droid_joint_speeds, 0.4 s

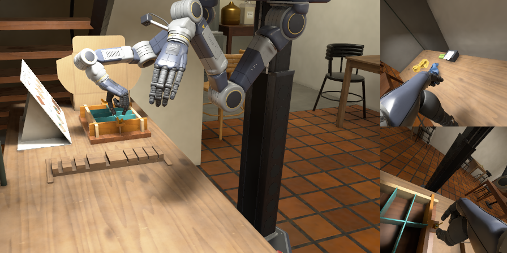R joints 45 56 -68 62 78 -115 -129, 434 -277 875, 0 0 -100, -82 57 0, 11, tips 15 28 124, 15 65 125, 6 44 74, -10 40 66, -22 39 59. L joints -13 46 6 98 -28 -111 35, 553 197 1071, 9 -12 -99, -74 -67 2, 96, tips 15 12 123, 21 -106 124, 4 -106 125, -13 -107 122, -28 -104 102. Torso joints 623. Base. Camera 1083 1003 1328, -58 -74 -34, -79 61 3

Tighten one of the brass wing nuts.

[-0.02, 0.03, -0.11, -0.05, 0.03, 0.05, -0.11, 0.90, 0.001, 0.007, 0.001, 0.001, -0.005, -0.001, 0.000, 0.000, 0.000, 0.000, 0.000, 0.000, 0.000, 0.000, 0.000, 0.00, -0.01, 0.00, 0.00, 0.00, 0.01, 0.00, 0.00, 0.000, 0.000, 0.000, 0.000, 0.000, 0.000, 0.000, 0.000, 0.000, 0.000, 0.000, 0.000, 0.000, 0.000, 0.000, 0.003, 0.000, 0.000, 0.000]
